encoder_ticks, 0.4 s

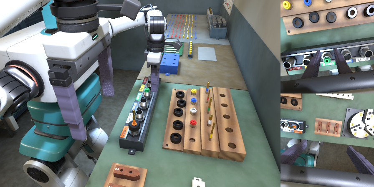R joints 140 57 -94 112 -48 113 -117, 306 -256 328, 0 0 -100, 0 -100 0, 128. L joints 97 49 -84 125 -79 96 -101, 351 175 122, 0 0 -100, 2 -100 0, 40. Torso joints 339. Base. Camera 479 -535 581, -22 79 -57, 97 25 -2
3639,2696,982,3320,1498,3339,717,128,3155,2603,1092,3471,1147,3146,894,40,339,0,0,2048

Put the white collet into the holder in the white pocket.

3638,2697,981,3322,1497,3337,717,128,3124,2503,1053,3244,1080,3121,760,40,340,0,0,2048
